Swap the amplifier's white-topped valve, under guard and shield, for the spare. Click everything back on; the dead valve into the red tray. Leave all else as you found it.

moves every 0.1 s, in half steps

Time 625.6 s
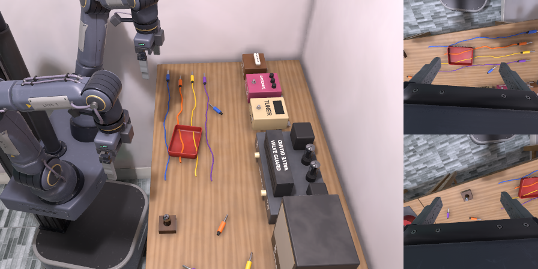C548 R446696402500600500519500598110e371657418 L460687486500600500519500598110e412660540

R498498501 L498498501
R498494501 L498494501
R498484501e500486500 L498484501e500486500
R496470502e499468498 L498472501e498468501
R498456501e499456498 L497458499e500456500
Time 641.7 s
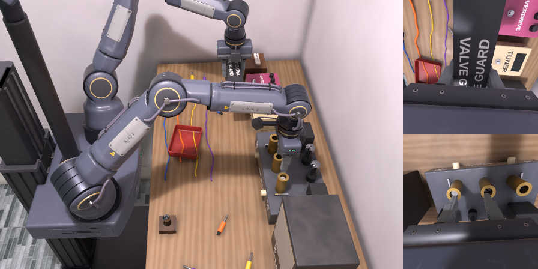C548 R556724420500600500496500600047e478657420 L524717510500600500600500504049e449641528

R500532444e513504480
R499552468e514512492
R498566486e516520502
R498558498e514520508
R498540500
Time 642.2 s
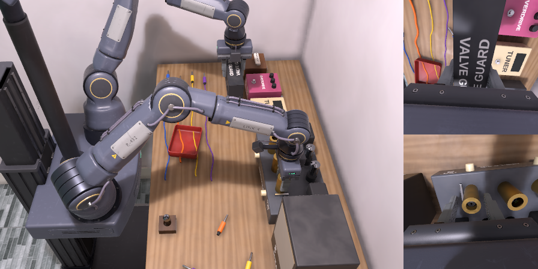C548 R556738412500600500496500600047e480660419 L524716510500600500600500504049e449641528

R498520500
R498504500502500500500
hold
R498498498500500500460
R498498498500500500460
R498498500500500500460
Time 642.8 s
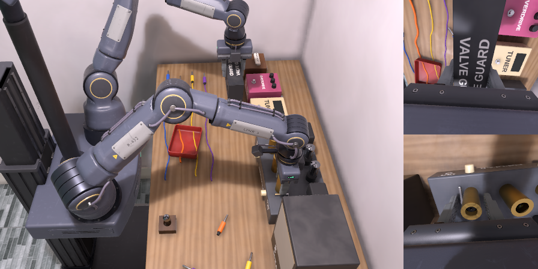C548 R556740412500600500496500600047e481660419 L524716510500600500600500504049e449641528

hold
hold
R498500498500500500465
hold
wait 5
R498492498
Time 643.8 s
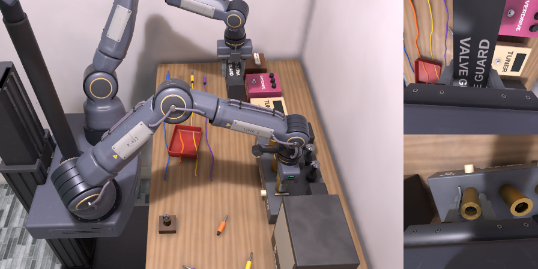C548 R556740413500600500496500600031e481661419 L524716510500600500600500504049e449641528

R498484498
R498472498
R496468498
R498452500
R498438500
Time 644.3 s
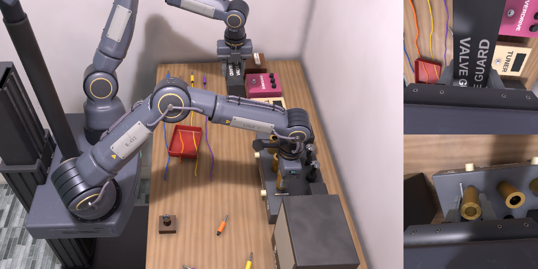C548 R556733412500600500496500600031e480658418 L524716510500600500600500504049e449641528

R494430500
R490434498
R470458497
R448486496e458462515
R424510498
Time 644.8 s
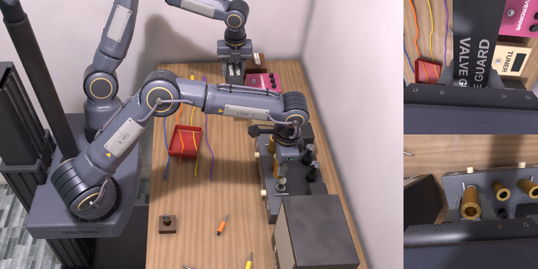C548 R551721412500600500496500600031e473651417 L524716510500600500600500504049e449641528

R414524497
R418544495
R436560496
R460578497 L500498498
R478590499e518520517
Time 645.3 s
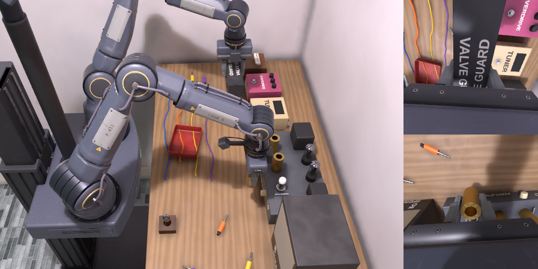C548 R533734412500600500496500600031e462643420 L524716510500600500600500504049e450641528

R490596498e531532519
R496590498
R498570498
R498544500
R498520500
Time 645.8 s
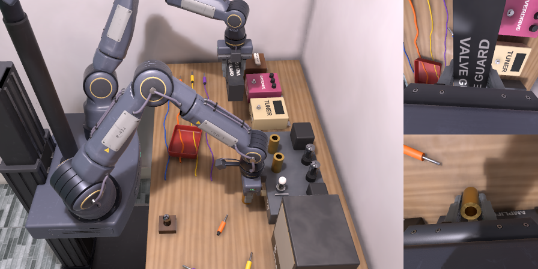C548 R532755412499600500496500600031e469650423 L524716510500600500600500504049e450641528

hold
hold
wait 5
R498500498500500500513
hold
hold
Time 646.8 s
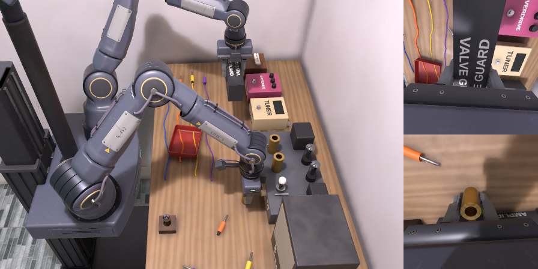C548 R532756412500600500496500600042e470650423 L524717510500600500600500504049e450641528

hold
hold
R498496500
R498490500
R500476498
R500454498
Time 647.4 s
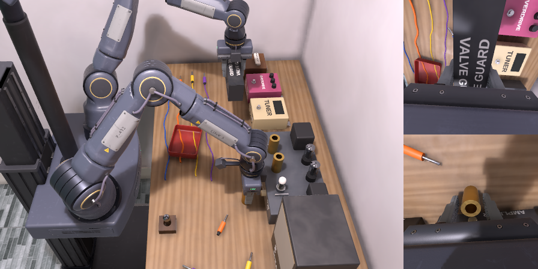C548 R532754412499600500496500600044e469649423 L524716510500600500600500504049e450641528

R500430498
R506416500
R524418501
R546428499
R570448500e540530495
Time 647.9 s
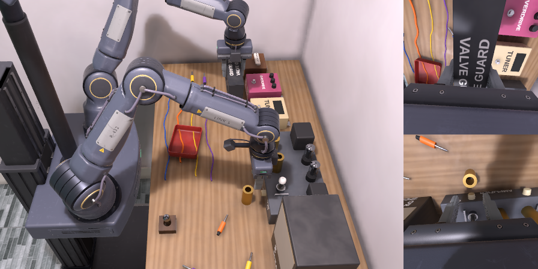C548 R539733412500600500496500600044e465645419 L524716510500600500600500504049e450641528

R582468501e558548498
R578486500e562554492
R564506500e554554490
R540534499
R520552501
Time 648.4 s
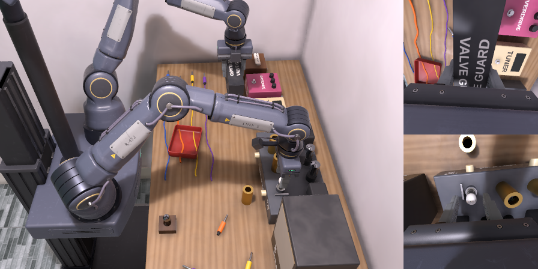C548 R555733412499600500496500600044e479658418 L524717510500600500600500504049e450641528

R506546500
R500534498
hold
R496504498
hold
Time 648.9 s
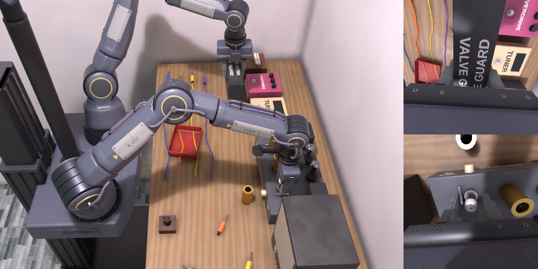C548 R556741412499600500496500600044e481661418 L524716510500600500600500504049e450641528

R498498500500500498460
R498498498500500498460
R498498498500500500460
R498498498500500500461
hold
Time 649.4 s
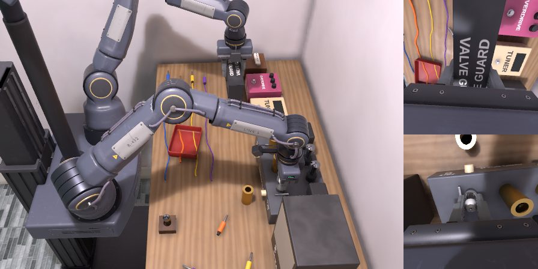C548 R556741413500600500496500600020e481660418 L524716510500600500600500504049e450641528

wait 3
R498494498
R498486498
R498474498
R496462500
R490462500
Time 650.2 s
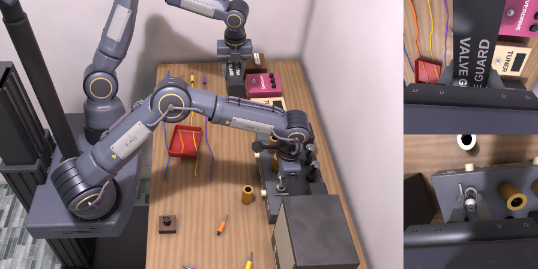C548 R556735413500600500496500600019e480659418 L524716510500600500600500504049e450641528

R480460499
R452472497
R426490498e446450514
R408500511e433448522
R403502529e429452524
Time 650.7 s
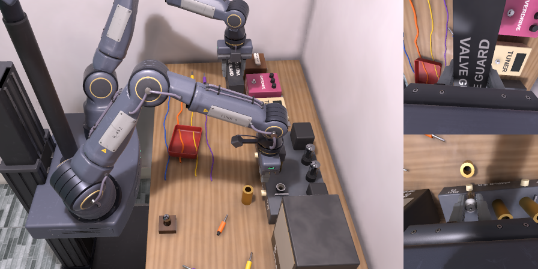C548 R540731414500600500496500600019e468647420 L524716510500600500600500504049e450641528

R408504549e431462526
R418504564e439474530
R424506574e441482532
R428504576e445486532
R426504580e443490532
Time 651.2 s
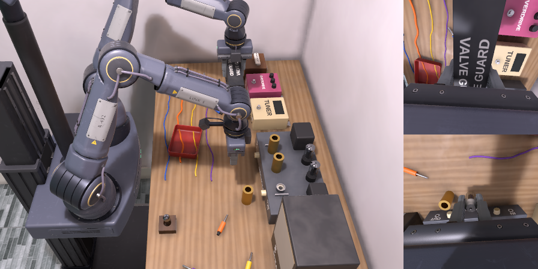C548 R521733430500600500496500600019e450640428 L524717510500600500600500504049e450641528

R426504580e443492530
R428506578e445496528
R426504578e445498528
R426504576e447500526
R428504576e447502526
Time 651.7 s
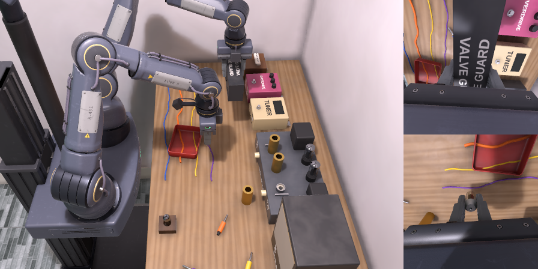C548 R500734453500600500496500600019e434638435 L524716510500600500600500504049e450641528

R430506576e449506526
R432512574e453510527
R440528560e467516529
R457544545
R475548523
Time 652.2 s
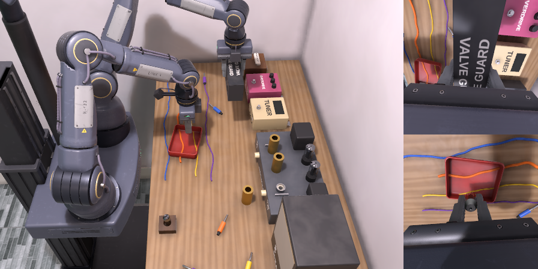C548 R485742470500600499496501600019e424641443 L524716510500600500600500504049e450641528

R490540508
R496522500
R498508498
hold
hold
R498508498
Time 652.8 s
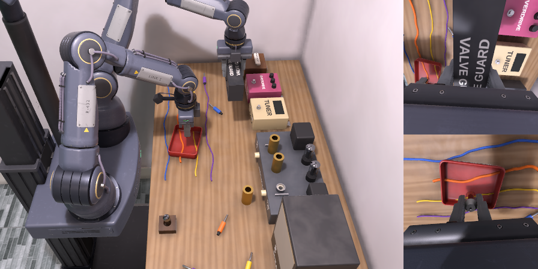C548 R485746470500600500496500600019e425643445 L524717510500600500600500504049e450641528

R498520498
R498530498
R500534498
R498530498
R498522498502500500516
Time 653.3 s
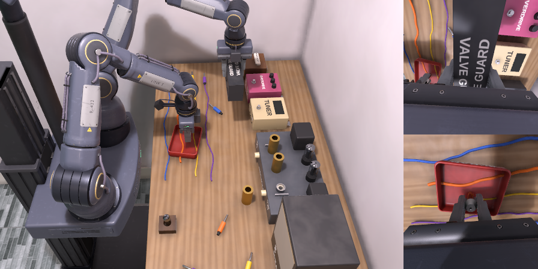C548 R485753470500600500496500600019e428646448 L524717510500600500600500504049e450641528

hold
R498502498500500500500
hold
hold
hold
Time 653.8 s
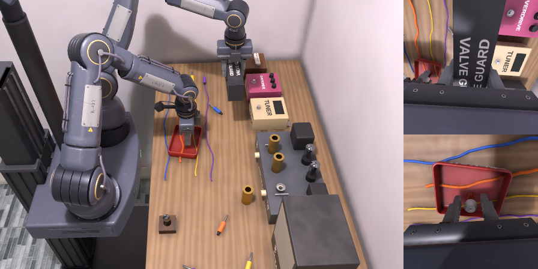C548 R485755470500600500496500600035e428646448 L524717510500600500600500504049e450641528

hold
hold
R498476498
R498452496e480486485
R498430494e473476477
R496418488e473470467
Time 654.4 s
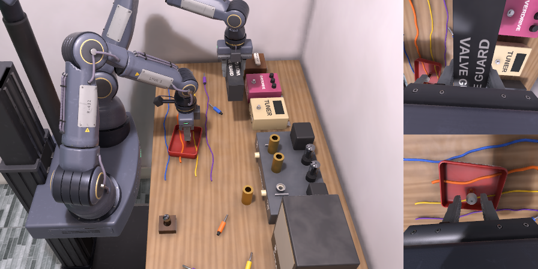C548 R485749470500600500496500600035e425643445 L524717510500600500600500504049e450641528

R493436462
R488464432
R483486407
R481496393
R479500387e492470442
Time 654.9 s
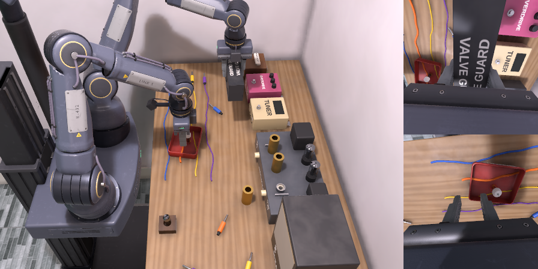C548 R482737451500600501496499600035e421634431 L524717510500600500600500504049e450641528

R479500387e492474442
R479500387e494476438
R481500385e496478434
R481500385e496480432
R479500387e494484432
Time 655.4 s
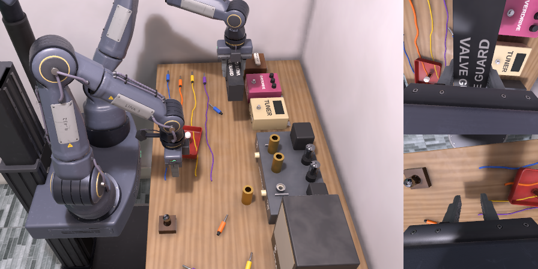C548 R478738425500600501496499600035e419627413 L524717510500600500600500504049e450641528

R479500385e492486430
R481500387e492490432
R483504393
R483510403
R488520434
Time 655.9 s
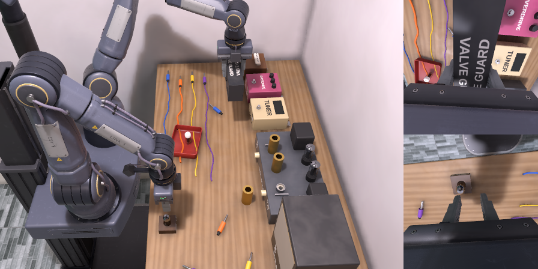C548 R473739396500600501496499600035e418624394 L524716510500600500600500504049e450641528

R495526466
R498518486
hold
hold
hold
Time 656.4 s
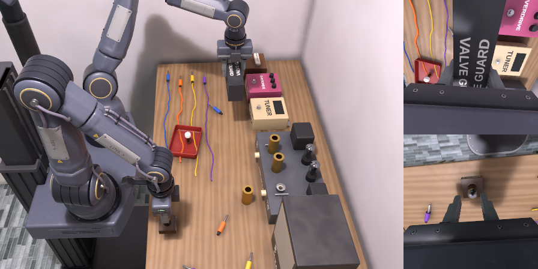C548 R472743389500600500496500600035e421625393 L524716510500600500600500504049e450641528

hold
hold
R500500500
hold
hold
hold
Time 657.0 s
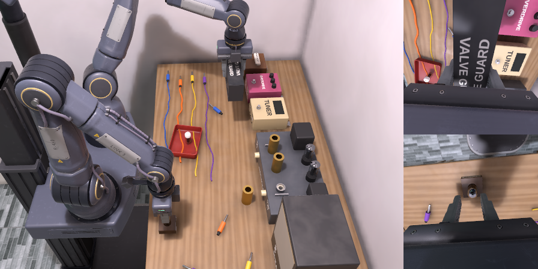C548 R472743389500600500496500600035e421625393 L524716510500600500600500504049e450641528

R498512504
R498526506
R498540504
R498548502
R498544500
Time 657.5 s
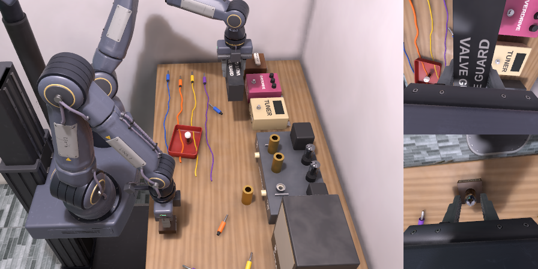C548 R472751390500600500496500600035e431626396 L524716510500600500600500504049e450641528

R498530500
R498514500
hold
hold
R498498500500500500464
hold
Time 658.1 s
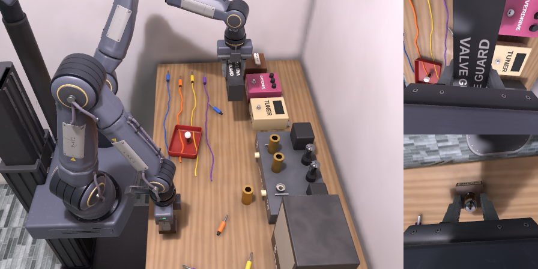C548 R472755390500600500496500600035e437627397 L524716510500600500600500504049e450641528

hold
hold
hold
hold
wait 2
R498480498
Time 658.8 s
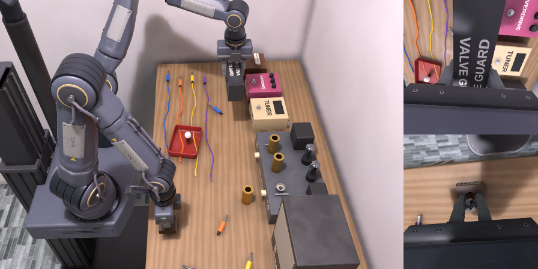C548 R472755390500600500496500600019e437627397 L524716510500600500600500504049e450641528

R500456498
R504432502
R514420506e424490486
R540428515
R565446522
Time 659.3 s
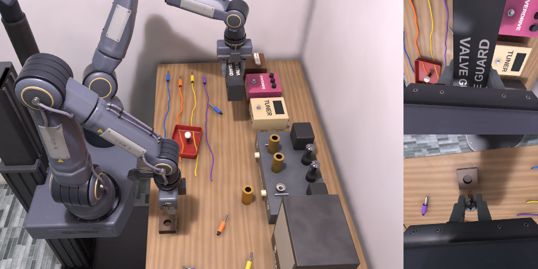C548 R478738393500600500496500600019e421624394 L524716510500600500600500504049e450641528

R585468529
R595484533
R601490535
R599492535e576526554
R599492535e575530550
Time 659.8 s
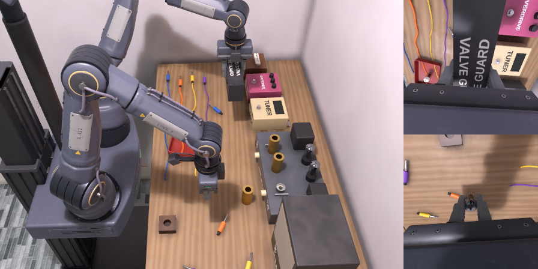C548 R501734400499600500496500600019e439629407 L524717510500600500600500504049e450641528

R601490537e575536544
R601490535e573540536
R599490533e573542530
R603490529e575548524
R605492523e577554518
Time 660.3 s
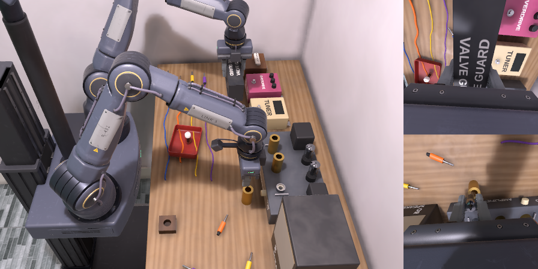C548 R532732410499600500496500600019e459639416 L524717510500600500600500504049e450641528

R604494513e580560510
R604494509
R592500505
R572510502
R544522499
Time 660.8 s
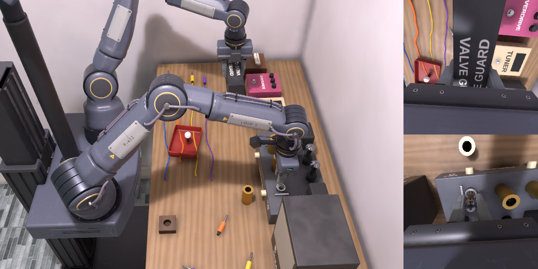C548 R555733413499600500496500600019e478655417 L524717510500600500600500504049e450641528

R518528499
R504520498
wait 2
R498498500
hold
R498506500
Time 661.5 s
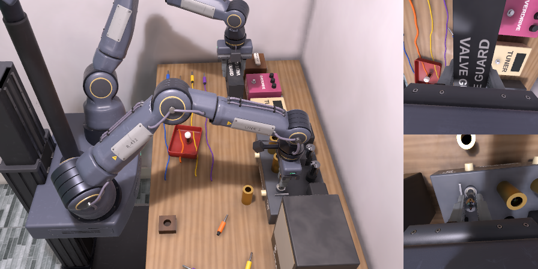C548 R557737413500600500496500600019e480659416 L524716510500600500600500504049e450641528

R498514500
R498518498
R498518498
R498516498
R498516498
